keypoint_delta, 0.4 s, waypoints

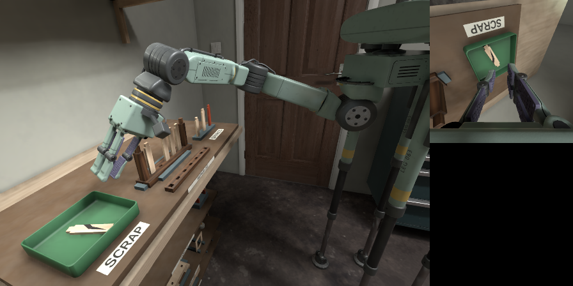R -232 212 355, -54 77 -35, -36 -59 -73, 24. Camera 370, -3 43 90, 100 7 0

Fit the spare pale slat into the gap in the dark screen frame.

R543466591542515489510518514
